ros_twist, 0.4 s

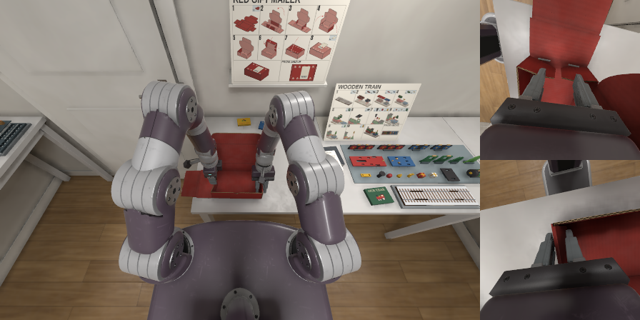R 343 -95 44, -37 1 -93, 1 100 1, 25. L 392 119 80, 1 -1 -100, 100 1 1, 55. Base. Head 0 57. Camera 10 1 810, 54 0 -84, 0 -100 0

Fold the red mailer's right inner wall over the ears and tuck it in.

right_twist: {linear: {x: 0.001, y: -0.005, z: -0.013}, angular: {x: 0.01, y: 0.33, z: 0.00}}
right_gripper: {position: 0.011}
left_twist: {linear: {x: 0.000, y: 0.000, z: 0.000}, angular: {x: 0.00, y: 0.00, z: 0.00}}
left_gripper: {position: 0.056}
cmd_vel: {linear: {x: 0.000, y: 0.000}, angular: {z: 0.000}}
head: {pan: 0.00, tilt: 0.00}
